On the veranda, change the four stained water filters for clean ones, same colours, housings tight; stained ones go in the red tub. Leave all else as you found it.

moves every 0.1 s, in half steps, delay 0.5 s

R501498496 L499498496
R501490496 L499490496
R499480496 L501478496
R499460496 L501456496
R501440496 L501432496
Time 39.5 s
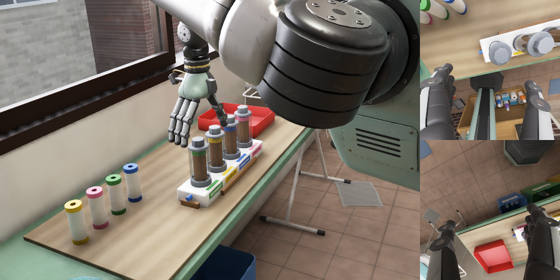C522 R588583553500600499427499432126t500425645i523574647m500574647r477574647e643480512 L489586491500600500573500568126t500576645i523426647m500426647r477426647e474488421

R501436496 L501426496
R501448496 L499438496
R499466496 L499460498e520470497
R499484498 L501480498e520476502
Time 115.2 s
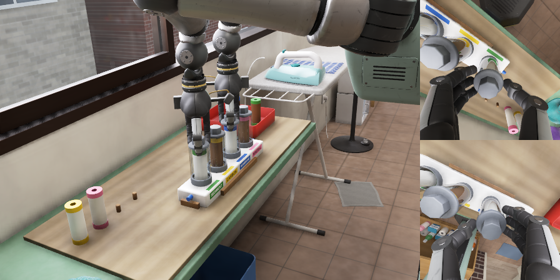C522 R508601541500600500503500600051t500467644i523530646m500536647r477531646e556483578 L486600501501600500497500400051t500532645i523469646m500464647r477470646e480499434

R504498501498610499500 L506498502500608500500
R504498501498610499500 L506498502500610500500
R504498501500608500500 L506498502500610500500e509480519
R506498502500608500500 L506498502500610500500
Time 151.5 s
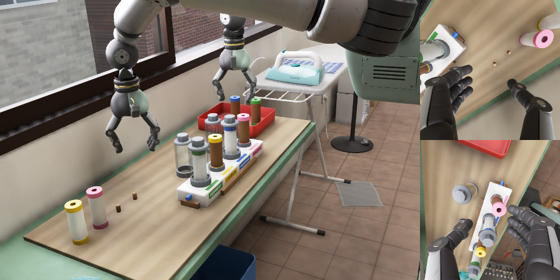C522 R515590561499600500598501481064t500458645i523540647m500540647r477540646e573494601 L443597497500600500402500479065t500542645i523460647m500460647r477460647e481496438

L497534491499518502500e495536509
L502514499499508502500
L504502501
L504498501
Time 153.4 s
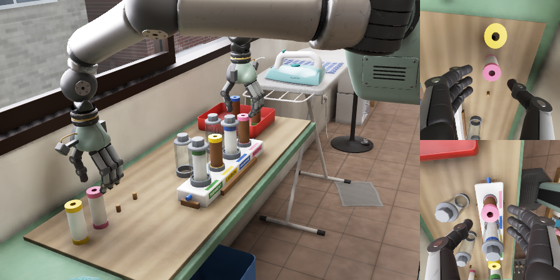C522 R519598559500600500588500452064t500458645i523540647m500540647r477540646e573496601 L425608473500600500412500548065t500542645i523460647m500460647r477460647e479507429

R504508499500500500500t500512500i500488500m500488500r500488500 L502508499t500488500i500512500m500512500r500512500
R504502499t500512500i500489500m500488500r500489500 Lt500487500i500511500m500512500r500511500
Rt500506498i500498499m500496499r500499499 Lt500491498i500504499m500504499r500504499
Rt500515493i500495497m500492496r500496497 Lt500480491i500510496m500510496r500510496
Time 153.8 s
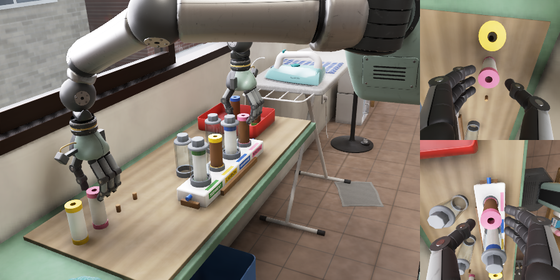C522 R518605559500600500588500452050t500465645i523533647m500533647r477532647e571499600 L423614474500600500412500548051t500536645i523467647m500467647r477467647e479511432

Rt500523488i500491495m500487494r500493496 Lt500470485i500516494m500517493r500514494
Rt500521490 Lt500471485i500517494m500519493r500513495
Rt500521492i500486496m500481495r500492498 Li500520493m500522493r500509497
Rt500519493i500485496 Lt500474487
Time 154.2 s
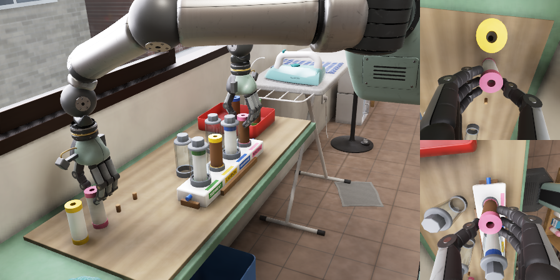C522 R519607559500600500588500452030t500476645i523521647m500524648r477519647e571501600 L423616474500600500412500548028t500524646i523479647m500478647r477480647e478513432

Li500521492m500523492
Rm500480494
R502496501
hold
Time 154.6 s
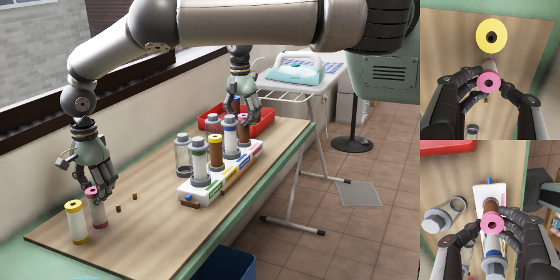C522 R518607559501600500588499452028t500481643i523522646m500526646r477513643e570501600 L423617474500600500412500548024t500519643i523478647m500476647r477493641e478513433

hold
R502484499 L504484499
R502468499 L504466499
R502454501t500521490i500485495r500499500 L502448499
R501438504t500525488i500483494m500478493r500497500 L502432499
R497420524t500528486i500481493m500476492r500496499 L504406499t500473487i500522492m500524491
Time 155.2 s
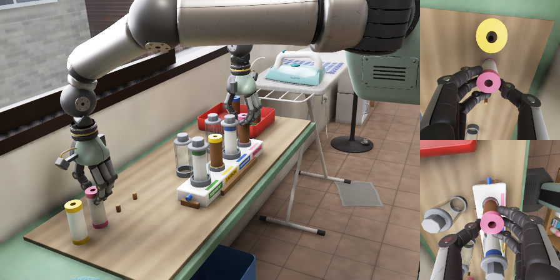C522 R518607559500600500588499452027t500480643i523522646m500525647r477509642e571501600 L423617474500600500412500548024t500519643i523478647m500476647r477496641e478513433

R493416550t500529485i500480493m500475491r500496498e528454504 L504384499t500472485i500523491m500525490r500501499
R487442586t500529485i500478492m500473491r500495498e531470509 L506374502
R481472613r500497499e526490512 L510376507r500501500
R477492627e516502511 L529388528e519430520
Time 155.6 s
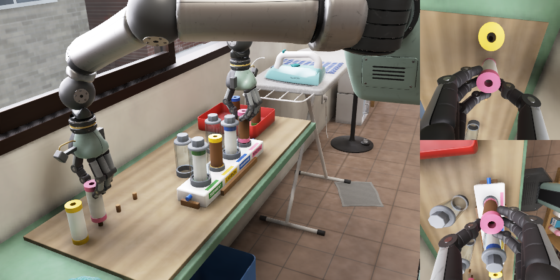C522 R518602560500600500588500452027t500480644i523521646m500525647r477509642e572499601 L423610474500600500412500548024t500519643i523478647m500477647r477496641e479509431

R477498625e505506506 L554412550e522432523
R477502625e494510500 L576446569e520446525
R478506623e483514495 L591478579e513468527
R479528611e469526491 L594494582e507488531
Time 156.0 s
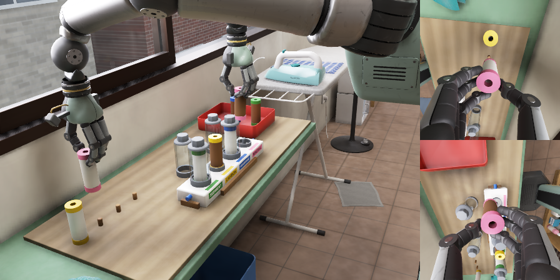C522 R516587570500600500588500452026t500481643i523522646m500525647r477505641e578490603 L423588473500600500412499548024t500518643i523478647m500477647r477497640e480497428

R481554597e462542489 L595498587e508486542
R490566562e465548492 L593500586e512482552
R496562526e475542494 L594500584e512488556
R501542504e483530495 L598498586e511496562
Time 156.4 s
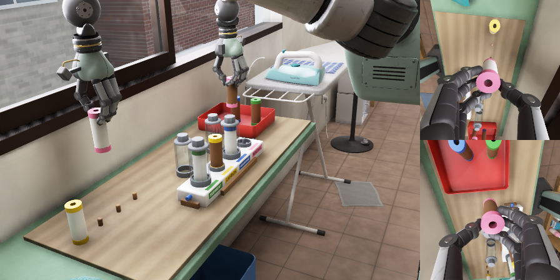C522 R510586598500600499588499452026t500481643i523522646m500526647r477503640e581491605 L433569484499600500412499548024t500518643i523478647m500477647r477497640e485482430

R503514497e489516497 L594496582
Re491506495 L592498582t500473486i500524490m500526490e518496572
L594500584e531488578
L594498584e534492581
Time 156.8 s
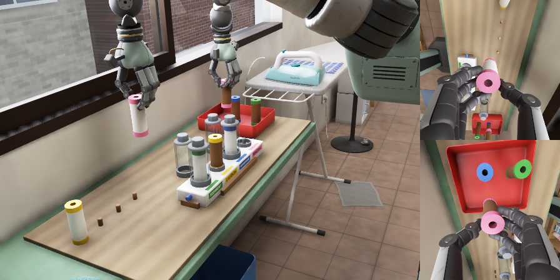C522 R506596618501600499588499452026t500481643i523522646m500526647r477503640e576498603 L453568502499600500412500548024t500518643i523478647m500477647r477497640e488478437

L594498584e534502581
L594498584
Rt500528486m500472490 L592498582
L592500584
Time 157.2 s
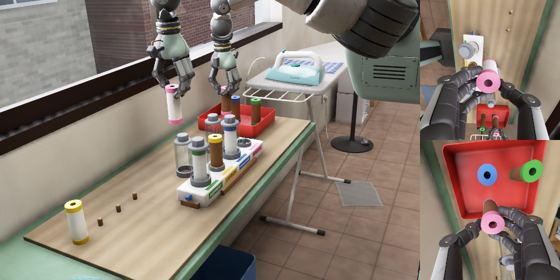C522 R506601619500600500588500452026t500481643i523522646m500526647r477503640e575501604 L474568521500600500412500548024t500518643i523478647m500477647r477497640e491476451

L590506581
L581532570
L570564560
L542592535
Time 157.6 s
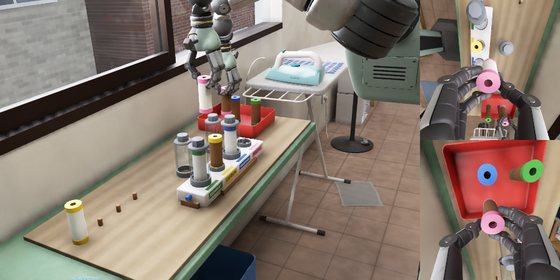C522 R506602620500600500588500452026t500481643i523522646m500526647r477503640e575501604 L494568540500600499412500548024t500518643i523478647m500477647r477497640e499475468

L517608513
L502596499
L500572494t500473487
L502536494
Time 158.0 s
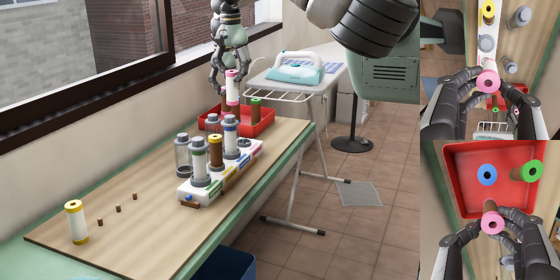C522 R506601620500600500588500452026t500481643i523522646m500525647r477503640e575501604 L514571558500600499412500548024t500518643i523478647m500477647r477497640e510480485

L503512497
hold
hold
hold
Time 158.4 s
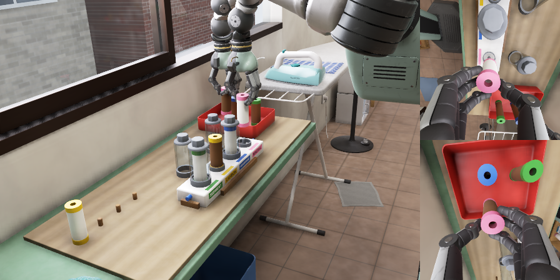C522 R506602620500600500588500452026t500481643i523522646m500525647r477503640e575501604 L519593563500600499412500548024t500518643i523478647m500477647r477497640e512493494

hold
hold
hold
L500498494
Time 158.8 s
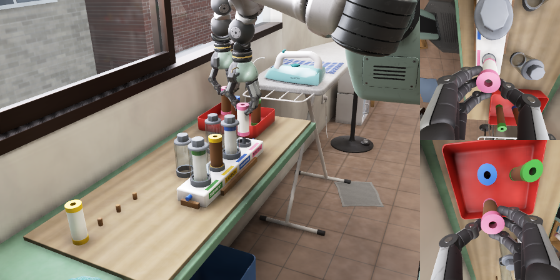C522 R506601619500600500588500452026t500481643i523522646m500525647r477503640e575501604 L519598563500600500412500548024t500518643i523478647m500477647r477497640e511497494

hold
L500498494
hold
Lt500474488i500525490m500526489
hold
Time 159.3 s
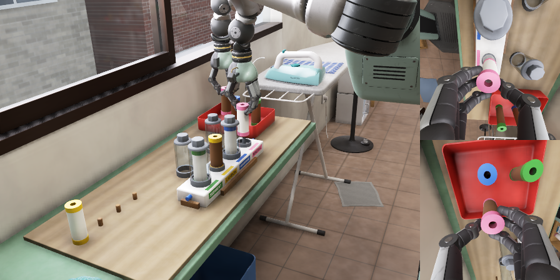C522 R506602619500600500588500452026t500481643i523522646m500525647r477503640e575501604 L519598563500600500412500548024t500518643i523478647m500477647r477497640e511497494

R501504496t500527487i500477491m500472489 L502502499496500499500
R501514496 L506506500492500500500
R502530499e490532499 L506510500494500500500
R502542499 L502512499
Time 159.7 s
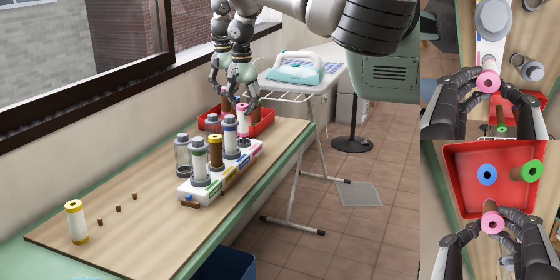C522 R506602619500600500588500452026t500481643i523522646m500525647r477503640e575501604 L519598563500600500412500548024t500518643i523478647m500477647r477497640e510497494

R503548497 L501516496
R499542496 L501520496
R502532494 L501522496
R503520497 L501524496
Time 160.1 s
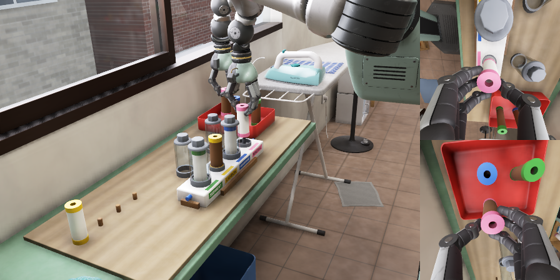C522 R506603619500600500588500452026t500481643i523522646m500525647r477503640e575502604 L519599563500600497412502548024t500519644i523479647m500477646r477497640e513498496

R502508499 L501524496
L503522497
L502516494
L502508494
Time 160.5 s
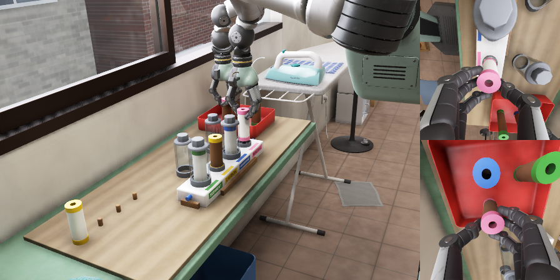C522 R506613620500600500588500452026t500481643i523522646m500525647r477503640e573509604 L519603563500600496412502548024t500519644i523479647m500477646r477497640e514500497

hold
hold
R501494498
hold
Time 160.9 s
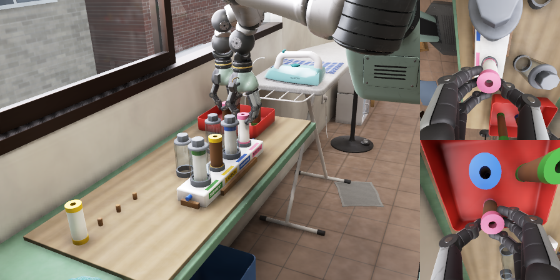C522 R506616619500600500588500452026t500481643i523522646m500525647r477503640e573511603 L519607563500600496412502548024t500519644i523479646m500477646r477497640e514503498

hold
hold
Rt500526488i500478492m500475491 Lt500475489i500523491m500524491
R501504496500502500500t500513495i500489497m500486496 L501504496t500487496i500512496m500512496
Rt500500499i500500501m500499500 L501502496t500501500i500501500m500501500
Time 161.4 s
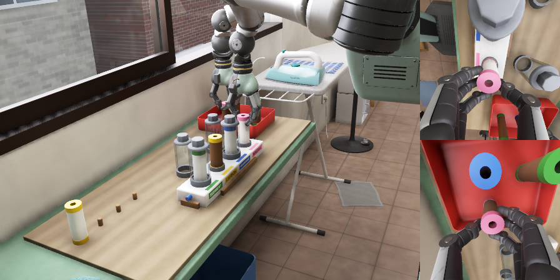C522 R506616619500600500588500452026t500481643i523522646m500525647r477503640e573511603 L519607563500600496412502548024t500519644i523479646m500477646r477497640e514503498

R503502497500502500500t500499500i500501500m500501500r500501500 Li500499500m500499500r500499500
R503502497500504500500 L501500496
Rt500501500i500501499m500501500r500502500 L501498496t500500499i500499500m500499500r500498500
R503500497500502500500t500499500i500501500m500501500r500503501 L501496496t500501500i500499500m500499500r500497501
R503496497500502500500t500495500i500505500m500505500r500508502 L501492496t500505500i500495500m500495500r500493502
R501492496500502500500t500489501i500510500m500508500r500518505 L501488496t500511501i500491500m500492500r500482504
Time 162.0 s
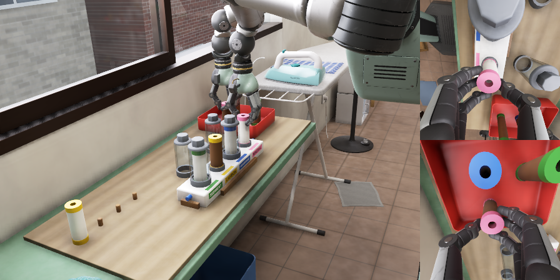C522 R506616619500600500587500451028t500480644i523522647m500526647r477503640e573511603 L519607563500600496412502548026t500520644i523478647m500476647r477497640e514503498

R501478496t500485501i500511500m500510500r500524505 L501476496t500514501i500490500m500490500r500476505
R501460496t500486501i500511500m500510499r500524504 L499460496t500514501i500489500m500489500r500475504
R501430498t500488500i500509500m500509499r500519502 L495430490t500512501i500490500m500489500r500480502
R502402494i500505500m500505499r500512500 L485410479t500508500i500494500m500493500
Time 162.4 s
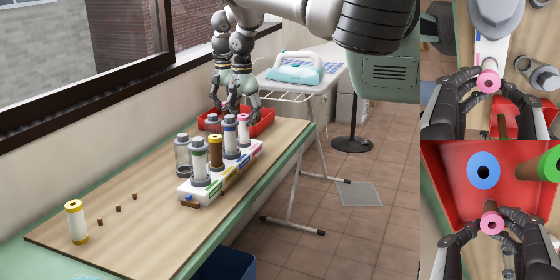C522 R506617619500600500586500449031t500478644i523524646m500527647r477505640e573512604 L519607563500600496412502548030t500522644i523476647m500474647r477496641e514503498

R501388477m500501500r500507500 L460424451m500497500r500493500
R497394453t500498500m500499500 L431452423m500501500
R493430419 L413478407
R488466388501498498500m500499500e487468481 L408494404e442482416
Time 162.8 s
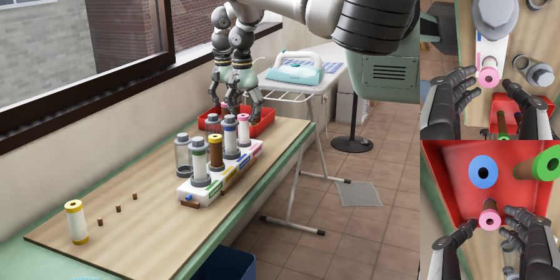C522 R506612619500600500586500449053t500466645i523535647m500537647r477527646e574509604 L519602563500600496412502548051t500534645i523466647m500465647r477473646e513500497

R490490374e476470474 L410500404502500501500
R492496372500498500500e471480472 L413498407
R492498372 L415498408
R490498372 L411498407
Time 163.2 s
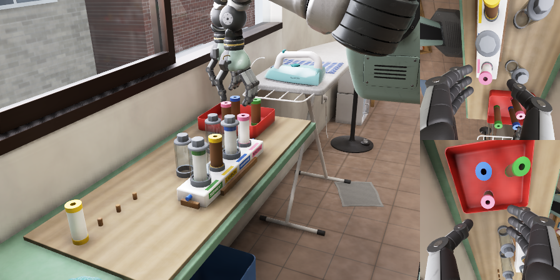C522 R506591615499600500586500448065t500459644i523539647m500541647r477539646e577497604 L511587554500600496412501548065t500541645i523460647m500458647r477461646e505489486

R490498372498498499500e452496458 L412498405500500500500
R490498374e449484447 L412500405
R490498372e447488440 L412500405
R492498372500498500500 L412498405502500501500
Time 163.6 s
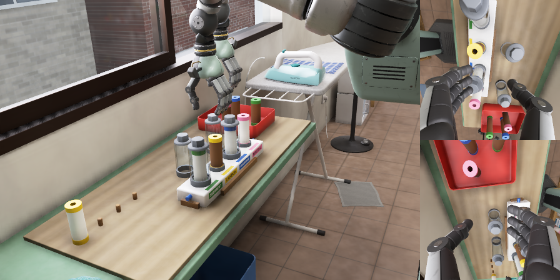C522 R503587590500600500586500449064t500459645i523540647m500541647r477539646e574491600 L491587534500600497412501548064t500542645i523460647m500459647r477461646e493486466

R492498374 L413496407
R491502376 L414498410e489516445
R491516383 L414498410e491520453
R493534398 L414500410e494516463
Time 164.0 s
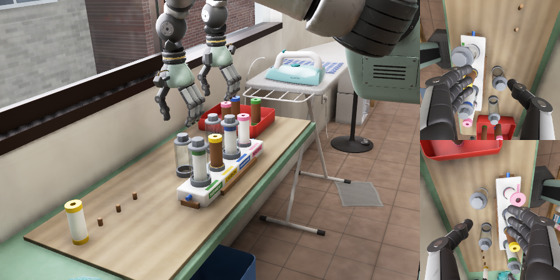C522 R501587563500600500587500450064t500459645i523540647m500541647r477539646e565489592 L471586514500600498412501548064t500542645i523460647m500459647r477460646e486485448

R497550432498498499500 L413498407e493524469
R500552471 L414498410e492528477
R504536495 L416502412502500501500e493524489
R503514503499500502500 L420512418e491532502
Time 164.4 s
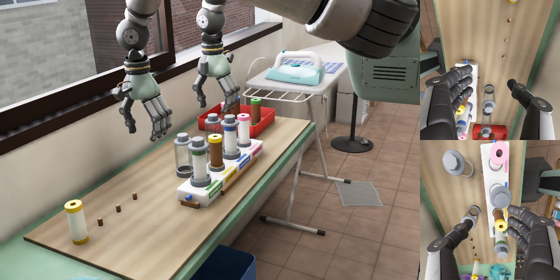C522 R498587535500600500587500451064t500459645i523540647m500541647r477539646e553489578 L451586494500600499412501548064t500542645i523460647m500459647r477460646e484486433

R503502503 L440548436e486556511
L465584458e483578516
L484590478e486576512
L497570495
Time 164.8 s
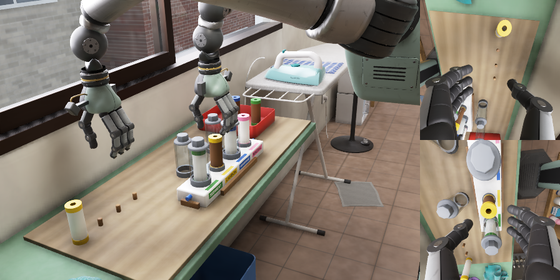C522 R497597519501600500588499452064t500459645i523540647m500541647r477539646e546496568 L431587473501600499412501548064t500542645i523460647m500459647r477460646e482491424

L504542501
L505512504
hold
L506498502
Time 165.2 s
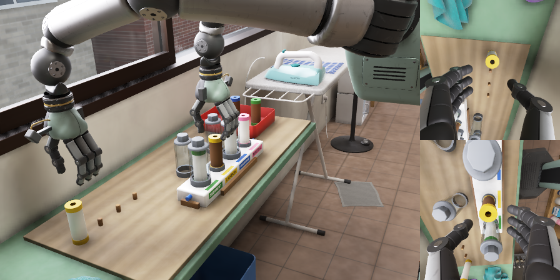C522 R497599519500600500588500452064t500459645i523540647m500541647r477539646e545497568 L417597459501600500413501548064t500542645i523460647m500459647r477460646e480501424

hold
hold
hold
hold
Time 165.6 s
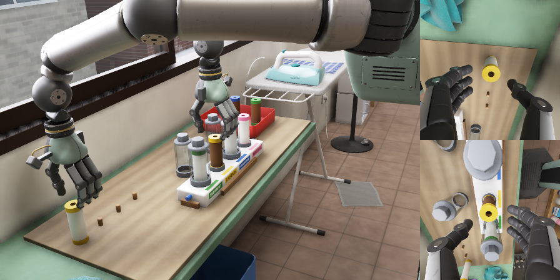C522 R497599519500600500588500452064t500459645i523540647m500541647r477539646e545497568 L416608458500600500412501548064t500542645i523460647m500459647r477460646e479508425

L506496502
R506500502 L507496504
hold
hold
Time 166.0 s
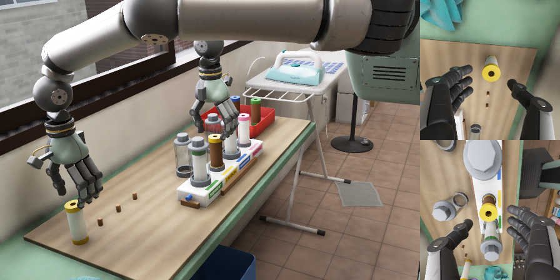C522 R497599519500600500588500452064t500459645i523540647m500541647r477539646e545497568 L416608458500600500412500548064t500542645i523460647m500459647r477460646e479508425

hold
R499514504t500504500i500496500m500496500r500497500 L499514502t500496500i500504500m500503500r500503500
R498532506t500507500i500493500m500493500r500493500 L496530501t500493500i500507500m500507500r500507500e496536526
R498538506t500510500i500490500m500490500r500490500 L496536501t500490500i500510500m500510500r500510500e495542524
